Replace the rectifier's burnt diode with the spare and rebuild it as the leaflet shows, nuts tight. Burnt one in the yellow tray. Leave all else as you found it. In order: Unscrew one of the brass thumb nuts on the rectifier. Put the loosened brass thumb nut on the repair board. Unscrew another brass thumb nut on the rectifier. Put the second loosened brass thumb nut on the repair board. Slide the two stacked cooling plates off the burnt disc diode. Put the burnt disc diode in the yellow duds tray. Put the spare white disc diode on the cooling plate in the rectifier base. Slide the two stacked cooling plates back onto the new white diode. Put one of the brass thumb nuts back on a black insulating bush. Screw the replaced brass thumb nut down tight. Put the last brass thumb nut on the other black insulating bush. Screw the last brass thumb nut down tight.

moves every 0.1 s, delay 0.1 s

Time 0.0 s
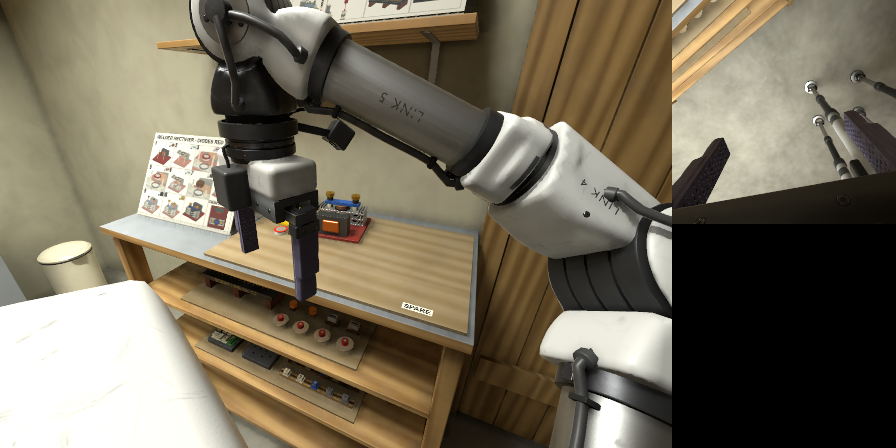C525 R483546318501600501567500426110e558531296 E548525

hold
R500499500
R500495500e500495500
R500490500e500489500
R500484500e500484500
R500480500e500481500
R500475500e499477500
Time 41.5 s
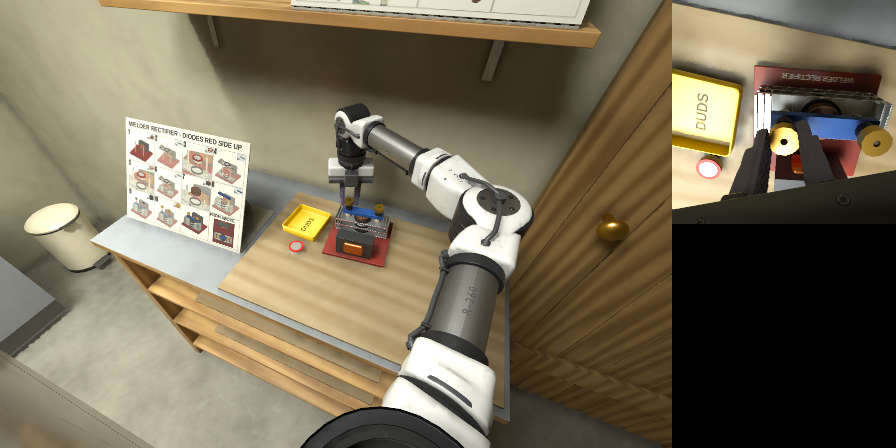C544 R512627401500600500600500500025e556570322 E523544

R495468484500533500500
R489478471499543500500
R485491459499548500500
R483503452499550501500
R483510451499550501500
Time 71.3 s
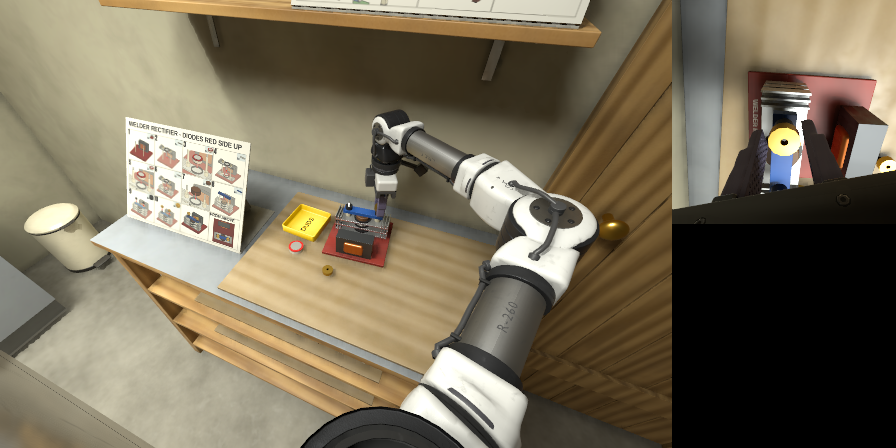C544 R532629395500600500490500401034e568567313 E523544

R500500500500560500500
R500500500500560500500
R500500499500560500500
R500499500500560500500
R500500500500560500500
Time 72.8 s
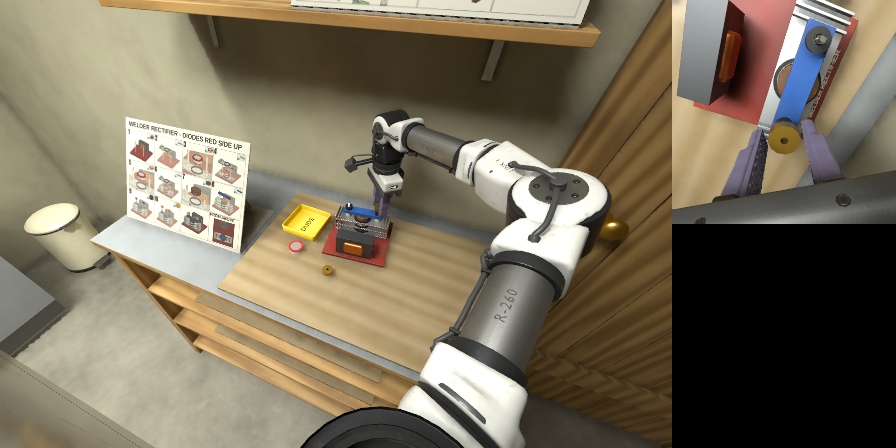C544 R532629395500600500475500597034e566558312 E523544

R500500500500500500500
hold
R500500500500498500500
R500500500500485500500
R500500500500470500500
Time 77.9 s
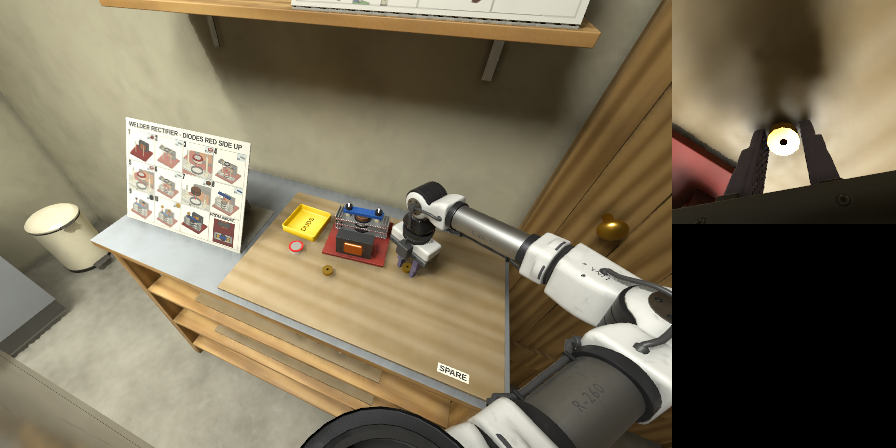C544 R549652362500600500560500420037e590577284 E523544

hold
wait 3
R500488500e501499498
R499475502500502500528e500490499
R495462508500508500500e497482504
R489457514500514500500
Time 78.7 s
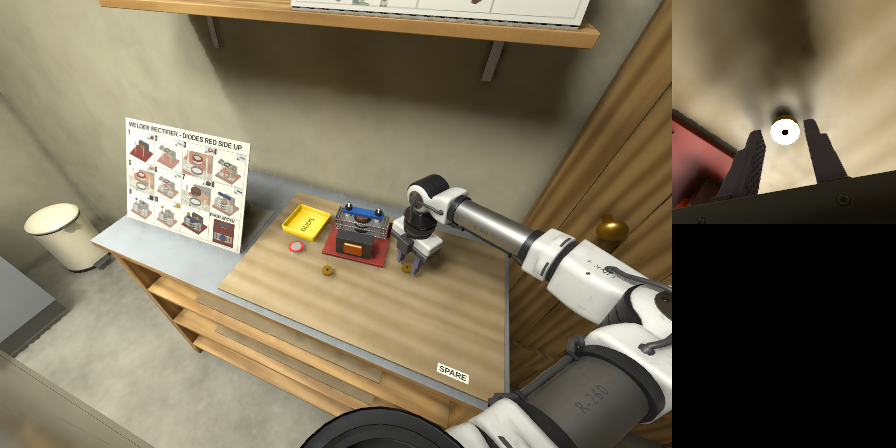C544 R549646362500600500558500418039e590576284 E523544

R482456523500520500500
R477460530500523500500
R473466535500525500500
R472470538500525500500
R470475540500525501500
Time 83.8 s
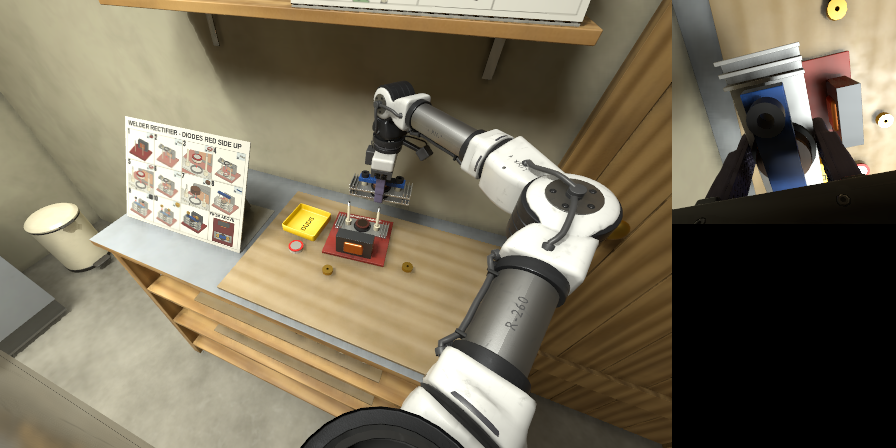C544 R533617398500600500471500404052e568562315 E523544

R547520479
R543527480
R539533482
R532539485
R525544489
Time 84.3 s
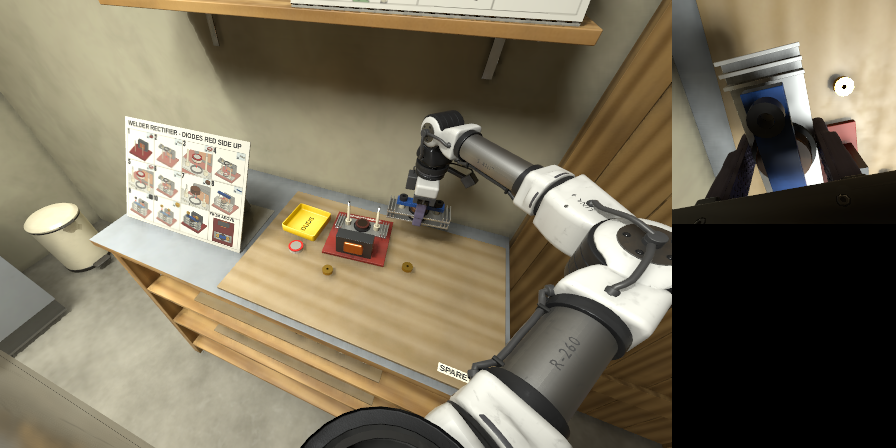C544 R556629387500600500471500404052e581567301 E523544

R516547493
R510546495
R504535497
R502522499
R500509500
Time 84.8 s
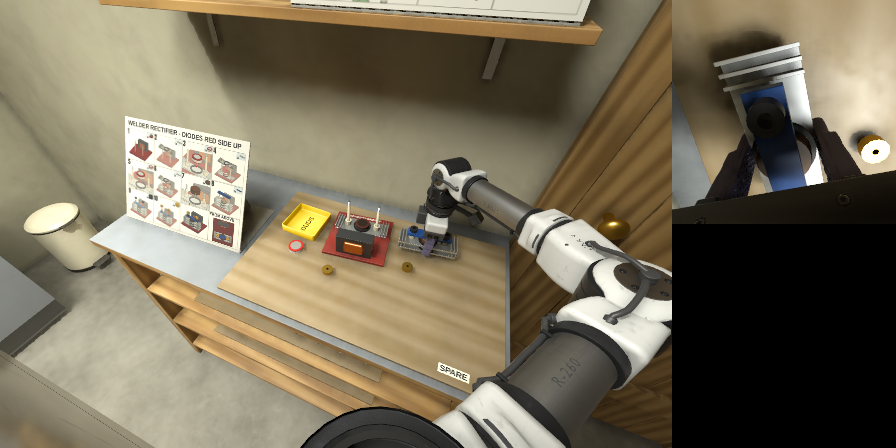C544 R564652383499600500471500404052e585579297 E523544

hold
hold
R499501500500500499510
hold
hold
R500501500500500500500
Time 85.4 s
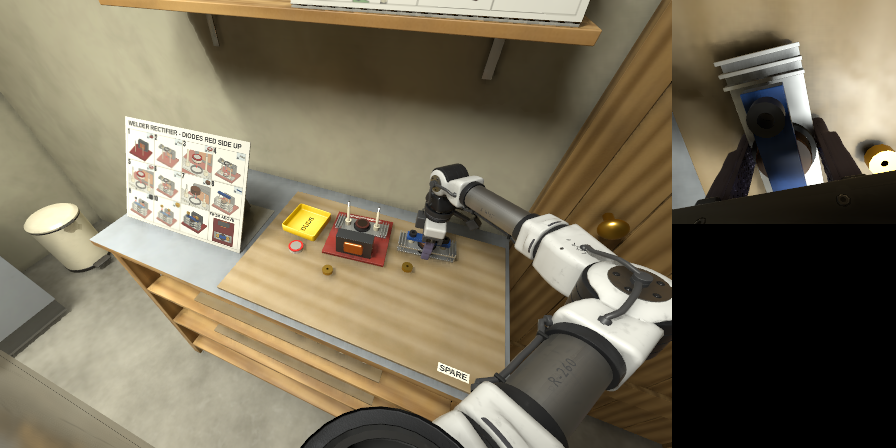C544 R564654384500600500471500404056e585580298 E523544

hold
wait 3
R500489500
R500476500
R500461500
R497456501500500500494
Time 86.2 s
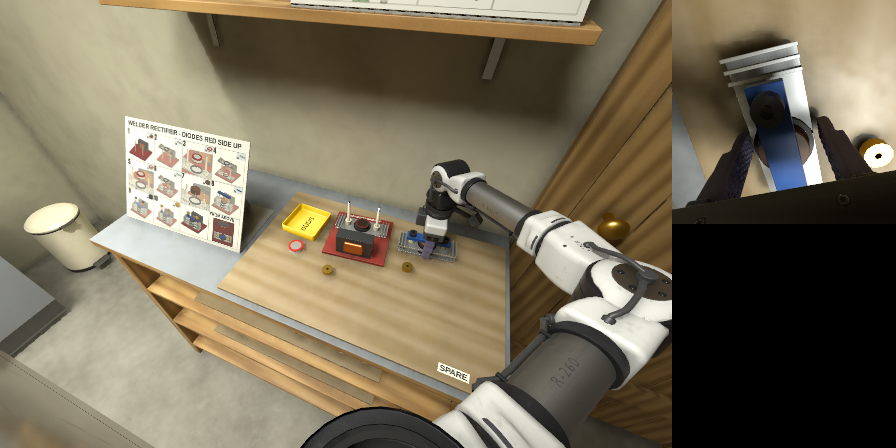C544 R564650384500600500471500404062e585577297 E523544

R487462506
R475474511
R462489517
R454500521
R450508523
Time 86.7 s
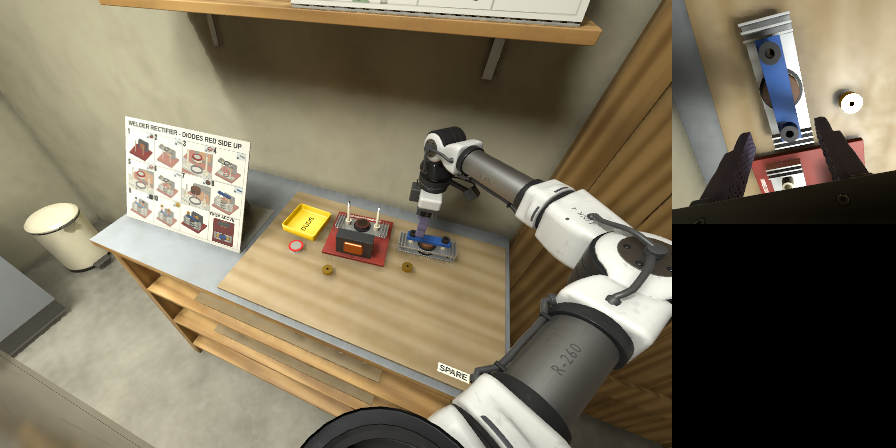C544 R555634388500600500471500404056e581570302 E523544

R450511523
R450512522
R452511521
R459510518
R469507514
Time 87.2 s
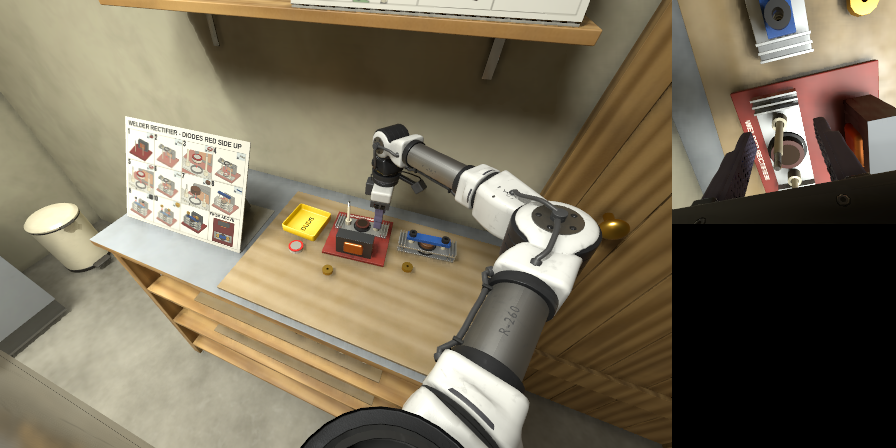C544 R530639399500600500471500404056e567573318 E523544

R483504507
hold
R500500500
hold
R500502501
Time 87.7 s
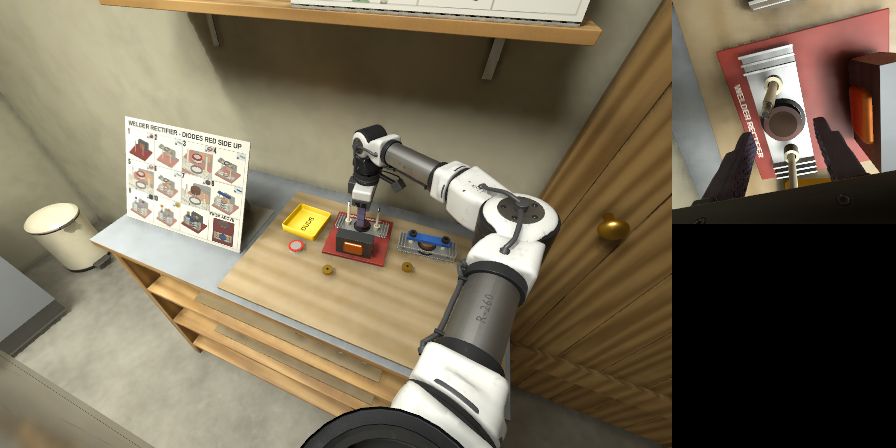C544 R522641403500600500471500404056e562574323 E523544

R500509500
R500517500
R500519500
R500515500
R501508500
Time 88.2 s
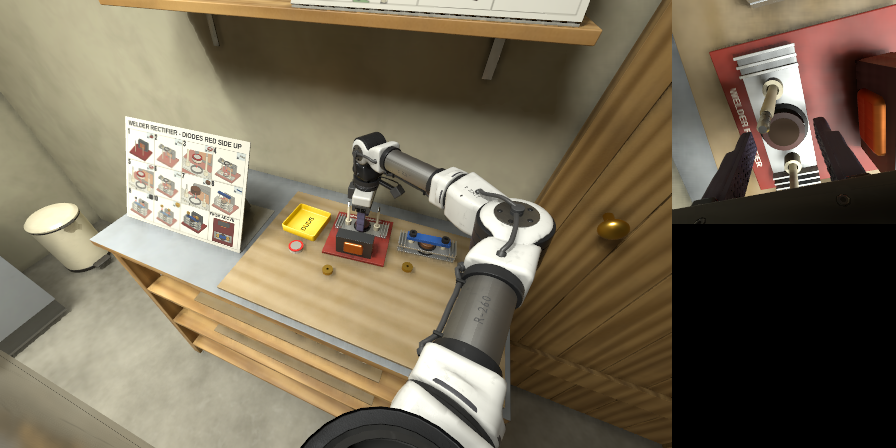C544 R521647403500600500471500404056e562577323 E523544

hold
hold
R500500500500500500460
R500500500500500500460
R500500500500500500460
hold
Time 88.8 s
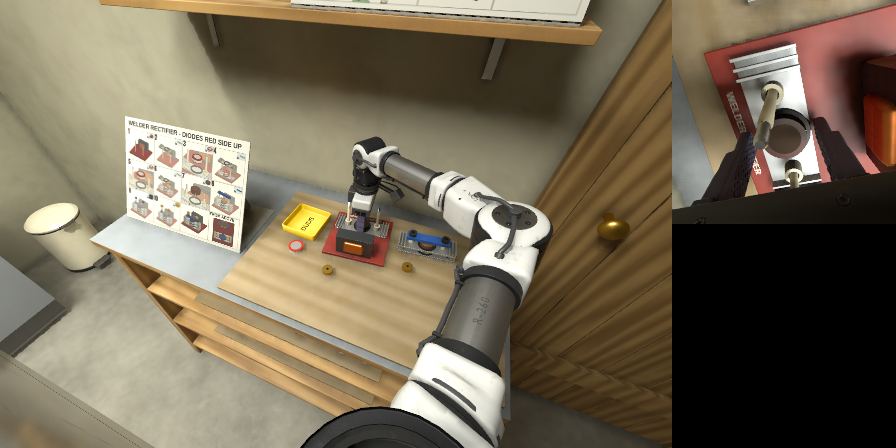C544 R522649403500600500471500404056e562578323 E523544

R500500500500500500460
R500500500500500500460
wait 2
R500488500500501500500
R500473500500502500500
R500456500500505500500
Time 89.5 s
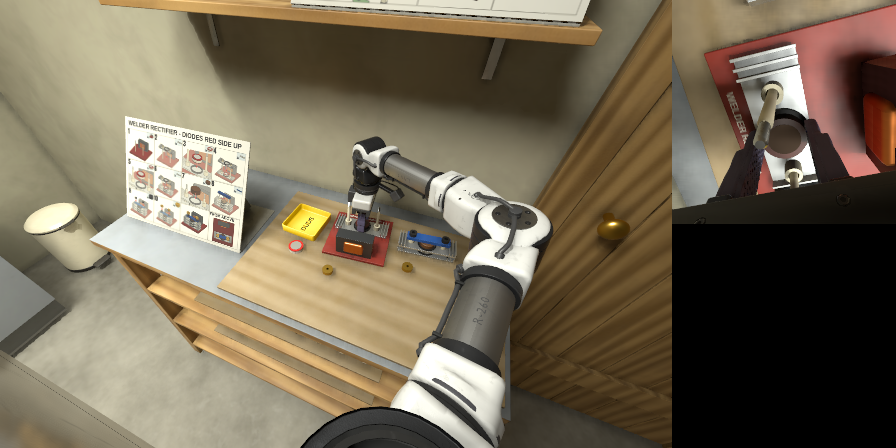C544 R522647403500600500471500404040e562577323 E523544

R499448500500508500500
R498447501500510500500
R494454501500511500500
R480470503499511500500
R466486506499511500500
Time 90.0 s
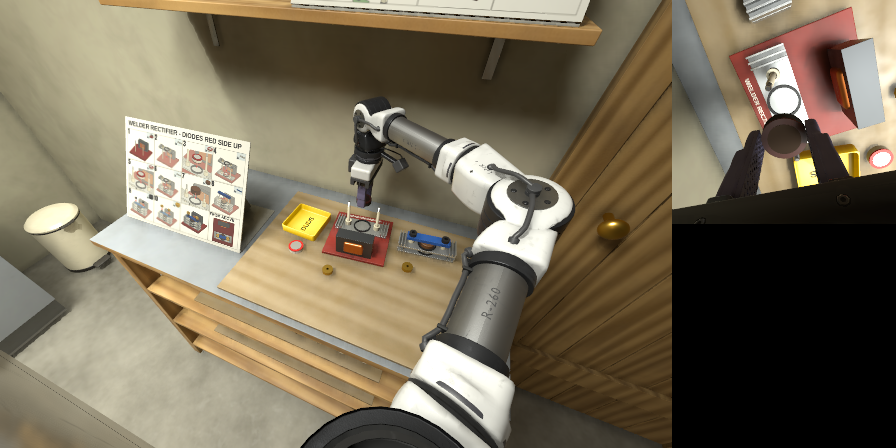C544 R521624403500600501458501409040e561565322 E523544

R454502508500511500500
R449513508500511500500
R447521508500511500500
R449525509500511500500
R453531508501511500500
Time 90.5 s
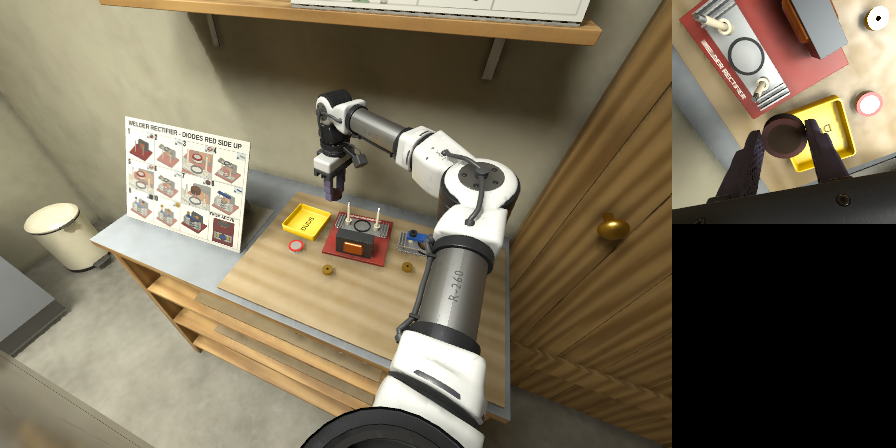C544 R499625407500600499441500419040e546566331 E523544

R459535506501511500500
R472535505501509500500
R484530503500507500500
R494518501
hold
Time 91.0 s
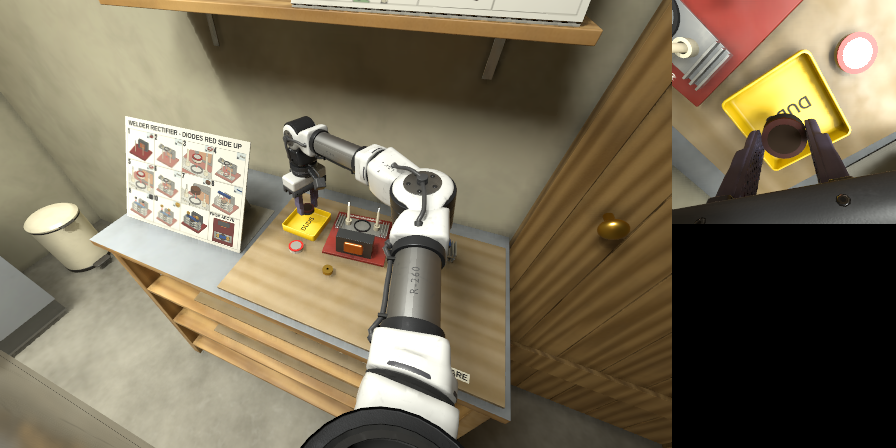C544 R481641410500600500428500431040e533574337 E523544

R500500500
hold
R500502500
R501511499
R502521498
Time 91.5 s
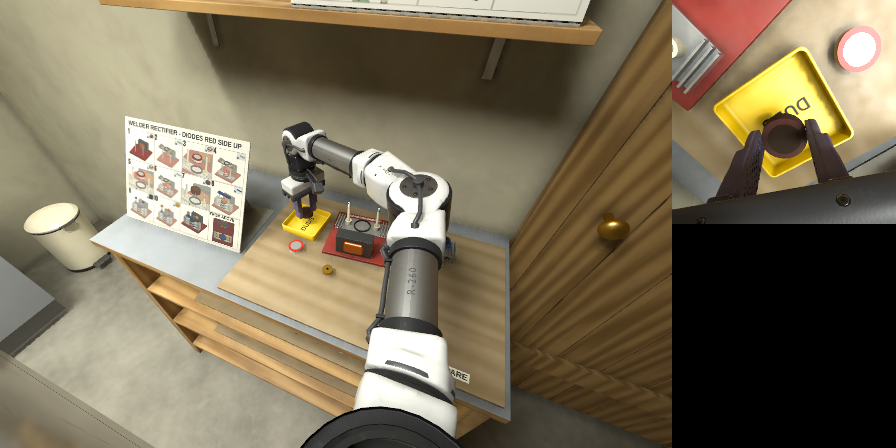C544 R481643410500600500427500431040e533575337 E523544

R502523498
R501519499
R501510500
R500504500
hold
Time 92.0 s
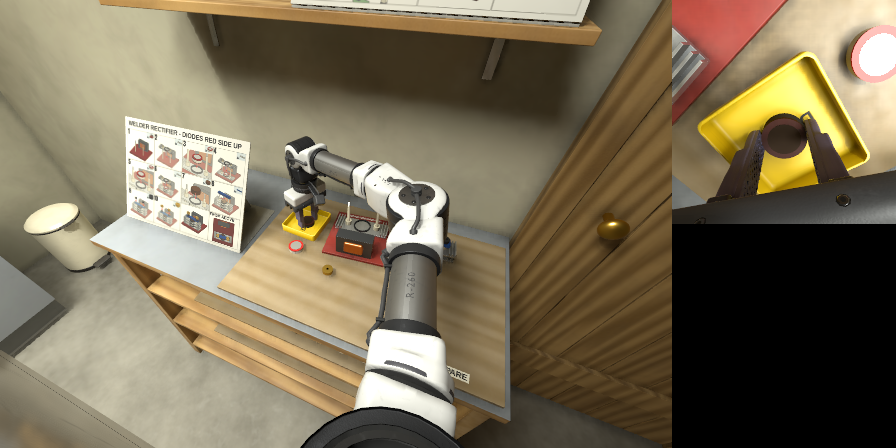C544 R481652409500600500427500431040e533579337 E523544

hold
R500501500500500500512
hold
hold
hold
R500500500
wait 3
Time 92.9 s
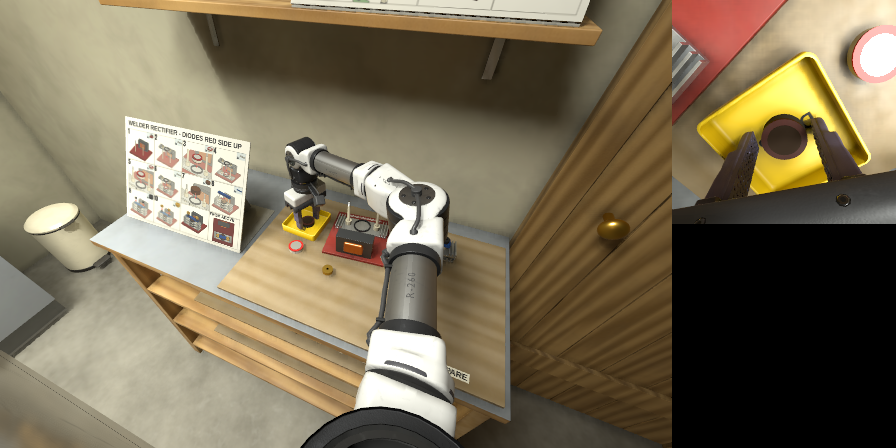C544 R481652409500600500427500431052e533580337 E523544

R500488500
R500475498500498500504
R498461491500489500500
R495456482500478500500
R492455473500467500500
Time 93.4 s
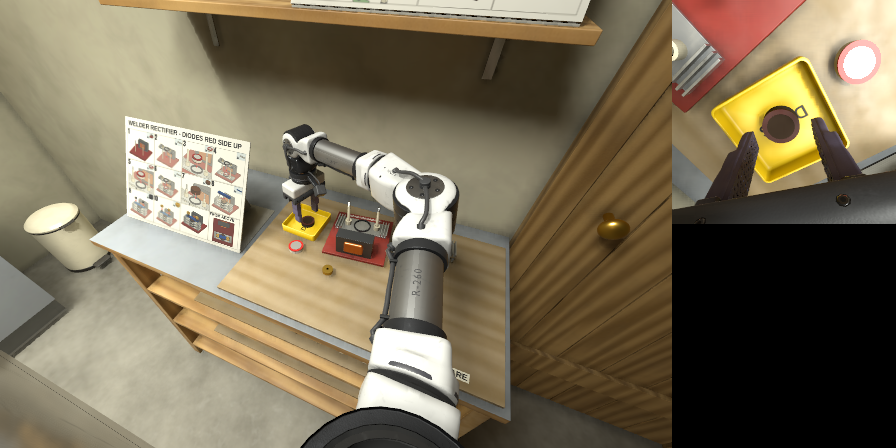C544 R481641407500600500435500424052e535575337 E523544

R491459466500461500500
R490465461499457500500
R489472461499456500500
R491490468499456500500
R494509478499457500500
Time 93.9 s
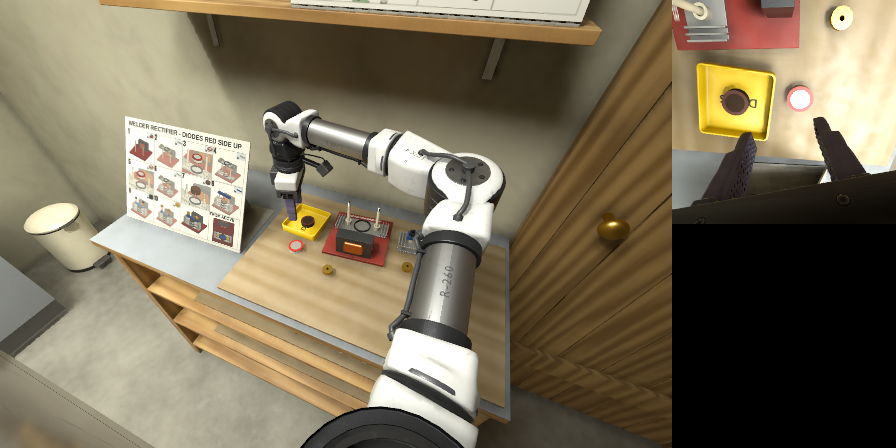C544 R476623390500600501499501400056e544564332 E523544

R497531489499457500500
R499543496500458500500
R500543499500465500500
R500534500500475500500
R500519500500487500500
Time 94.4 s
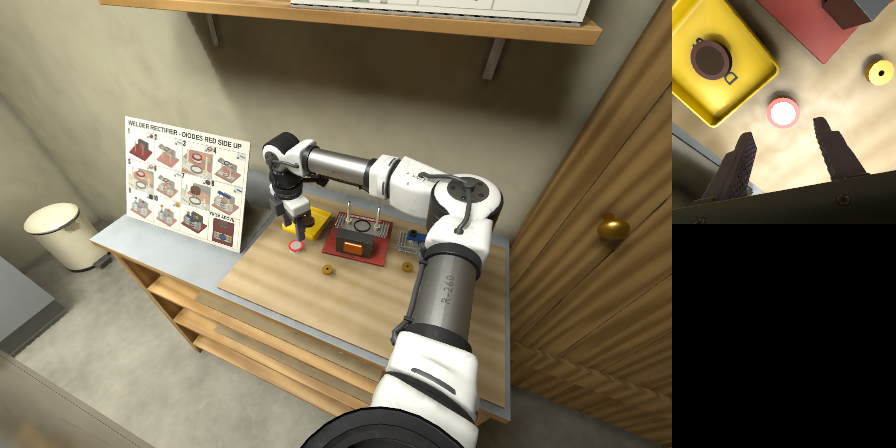C544 R475639385500600500563500422056e547572332 E523544

hold
hold
hold
R500512500
R499524501
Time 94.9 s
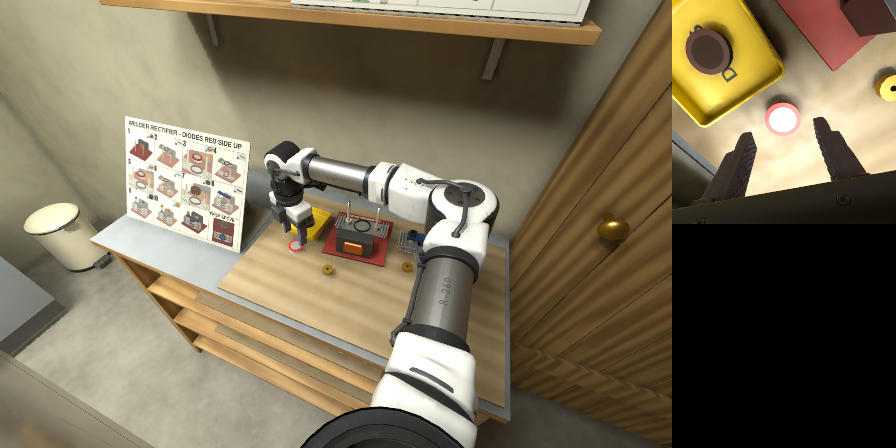C544 R475642385500600500568500427056e547575332 E523544

R499528501
R500522500
R500512499
R500504500
hold
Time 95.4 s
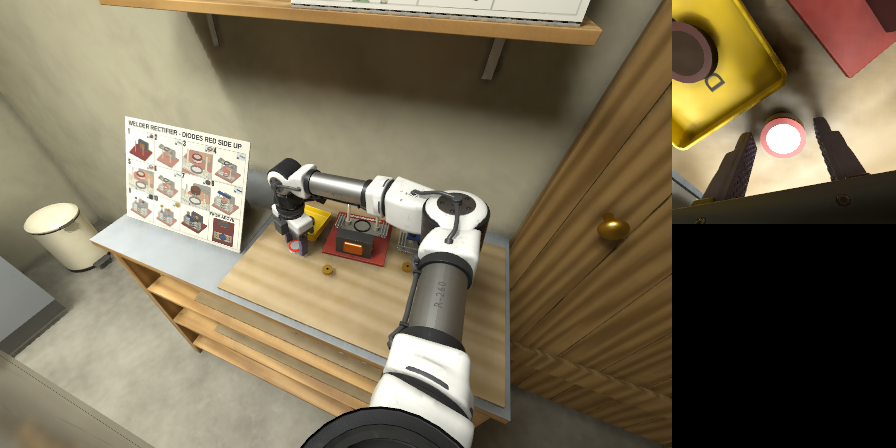C544 R475653386500600500568500427056e546580333 E523544

R500500500500500500460
R500500500500500500460
R500500500500500500460
R500500500500500500460
R500500500500500500460
hold
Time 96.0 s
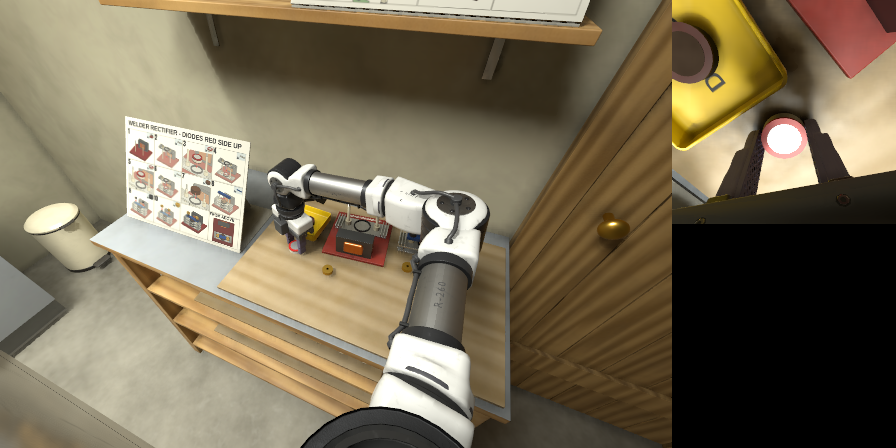C544 R475653386500600500568500427040e546580333 E523544

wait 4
R503487501500502500500
R508474503500505500500
R521464508500512501500
R533462512500518501500
R544464517500521500500
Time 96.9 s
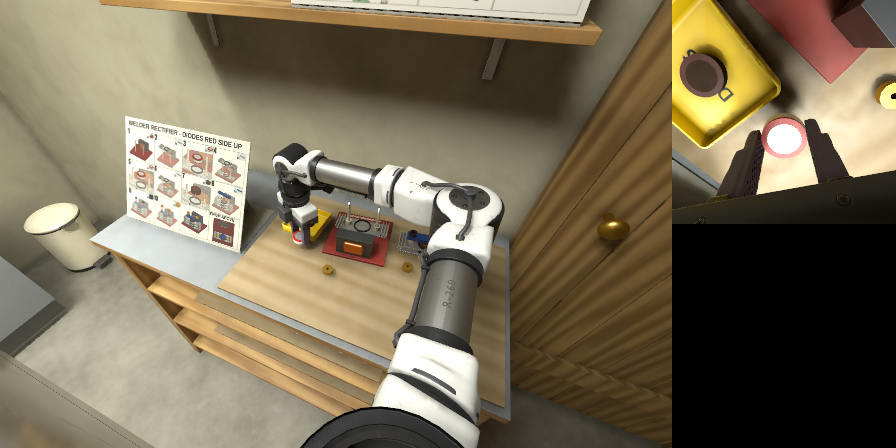C544 R481643388500600500560500420040e548576331 E523544

R547468518499522500500
R549471519499522500500
R550473519500522500500
R551475519500522499500
R550479519500522499500
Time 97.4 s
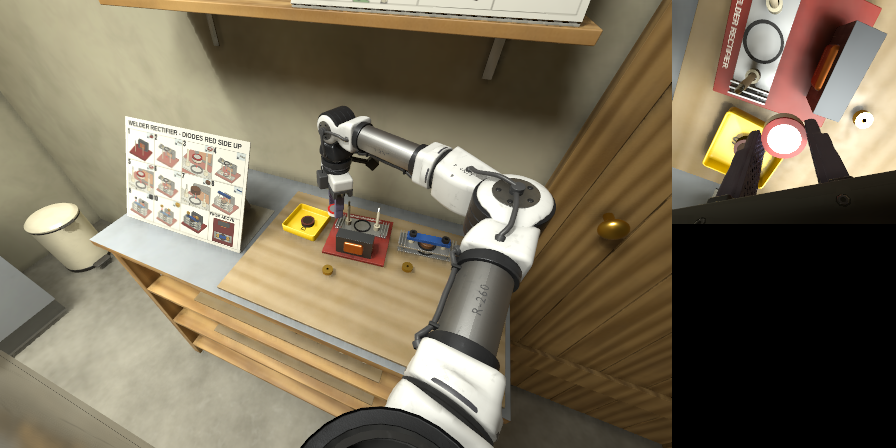C544 R505627397499600500525500403040e558568325 E523544

R543491517500522500500
R533507513500521500500
R520529507500521499500
R508543503500521499500
R501545500500518500500
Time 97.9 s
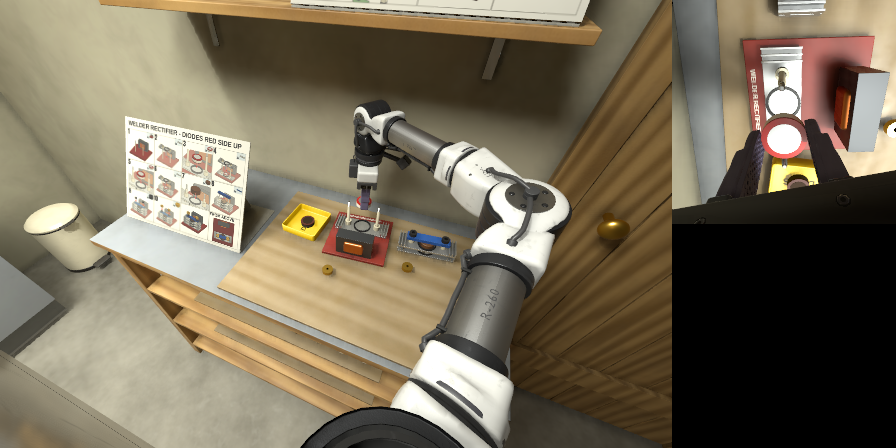C544 R522630403500600500487500401040e561568322 E523544

R499536500501513500500
R500520500501507500500
R500507500
hold
hold
hold
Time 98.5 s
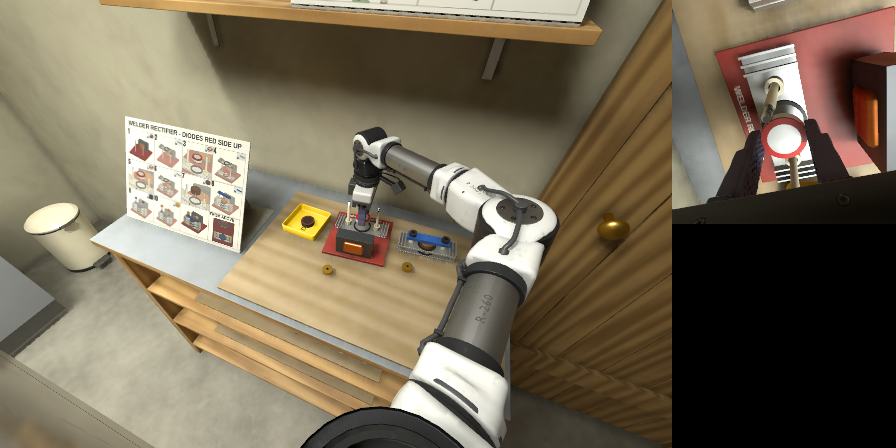C544 R522643403500600500471500404040e562575323 E523544

R500505500
R500510500
R500512500
R500511500
R500508500
R500506500
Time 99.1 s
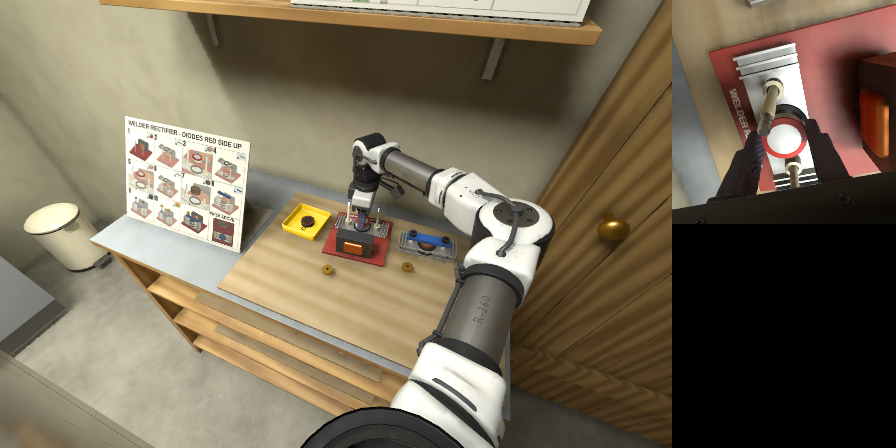C544 R522647403500600500471500404040e562577323 E523544

R500503500
R500502500
R500501500
hold
hold
R500501500500500500512
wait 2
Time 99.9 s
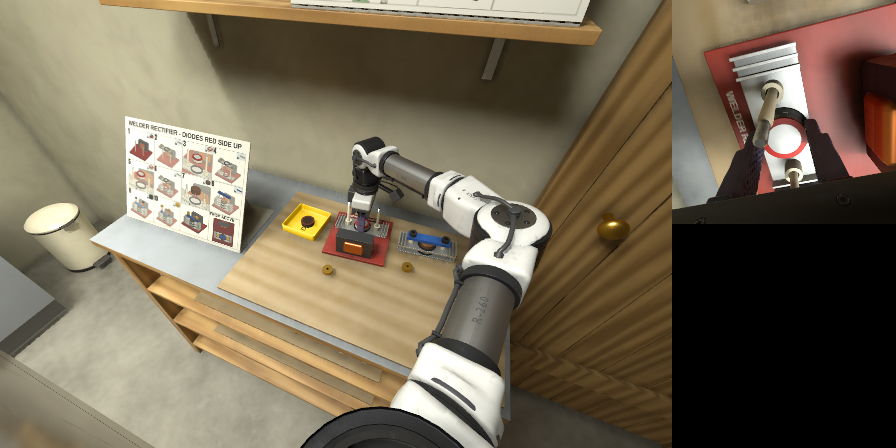C544 R522649403500600500471500404040e561578323 E523544

hold
hold
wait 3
R501488500
R503477499500500500514
R512470494
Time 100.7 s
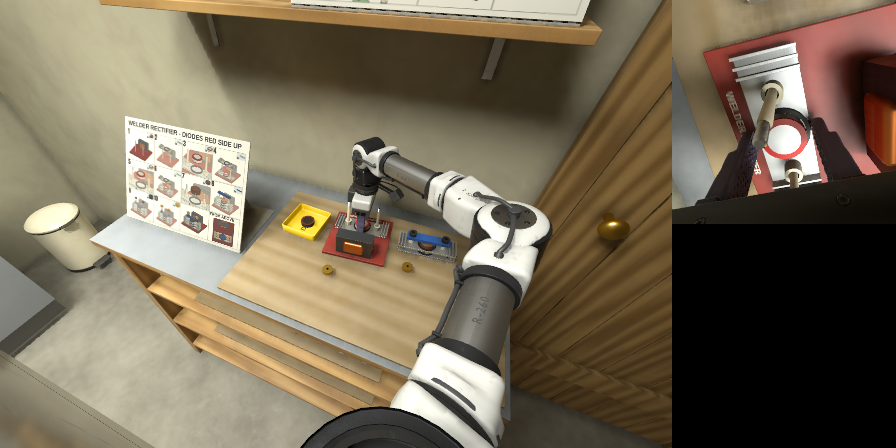C544 R522648403500600500471500404052e562577323 E523544

R523473489e518488484
R537481484e526494477
R546490480e529496473
R550497477
R550499477
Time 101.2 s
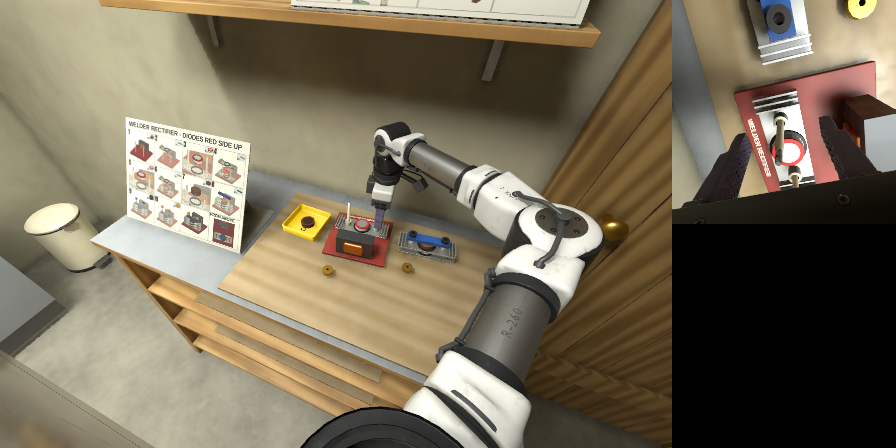C544 R536634392500600501471501404066e572570309 E523544

R550501477
R549501479
R542501482
R531501486
R517501492
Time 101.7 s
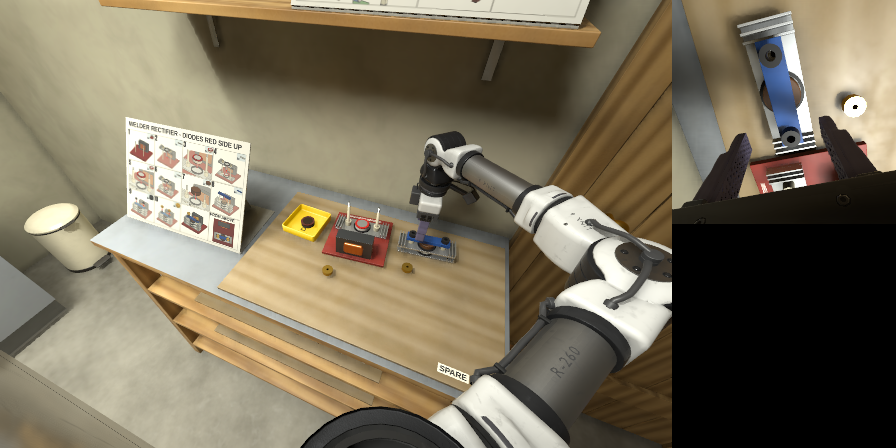C544 R561634381500600501471500404066e584569294 E523544

hold
hold
hold
hold
R500510500
R500522500
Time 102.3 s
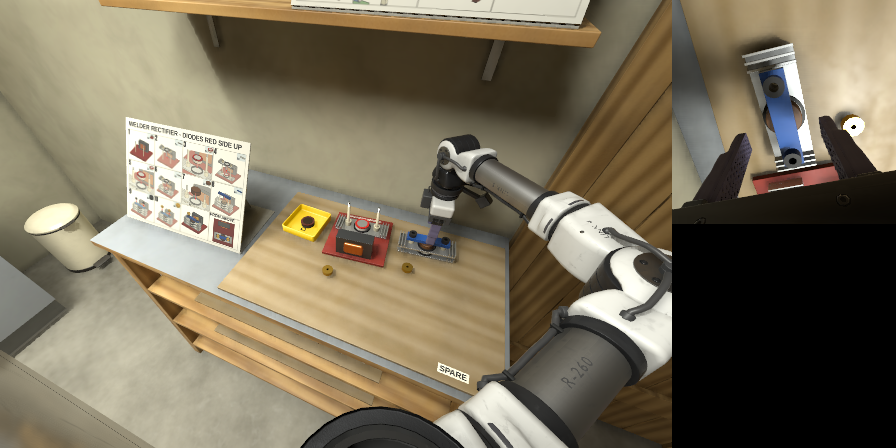C544 R565634379500600500471500404066e586569292 E523544

R500535500
R500538500
R500532499
R500520500
R500509500
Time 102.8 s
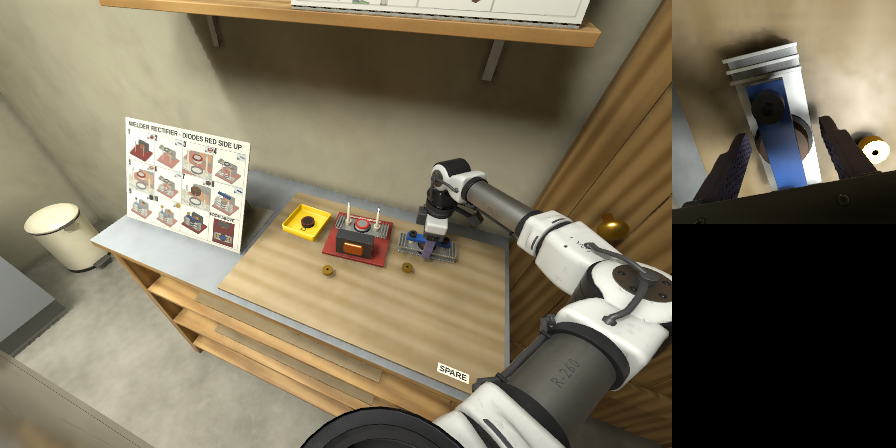C544 R565649379500600500471500404066e586576292 E523544

hold
hold
R500500500500500500460
R500500500500500500460
R500500500500500500460
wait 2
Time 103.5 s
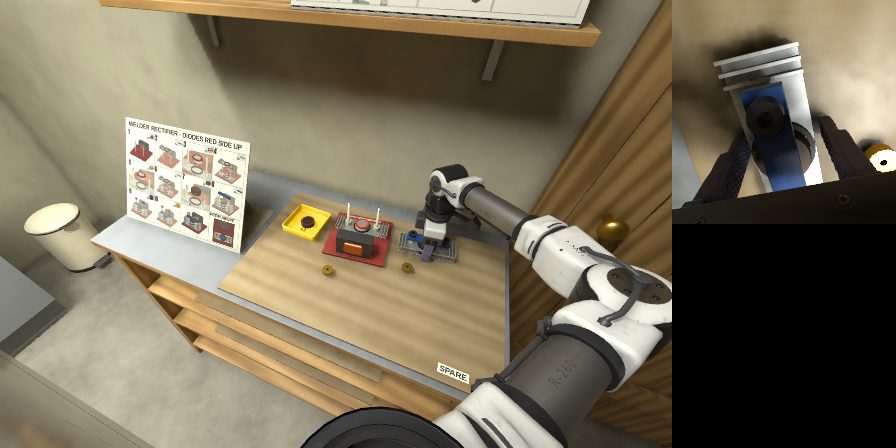C544 R565651379500600500471500404065e586578293 E523544

R500500500500500500460
R500500500500500500490
R500500500500500500490
R500500500500500500490
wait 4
R500487500
R500472500
R500453501
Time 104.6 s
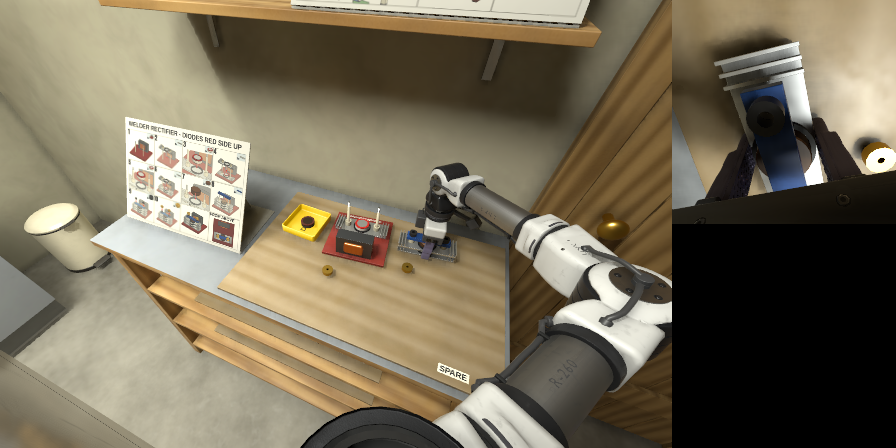C544 R565649379500600500471500404052e586577292 E523544

R498444501
R491446504
R482456508
R468469514
R457479519
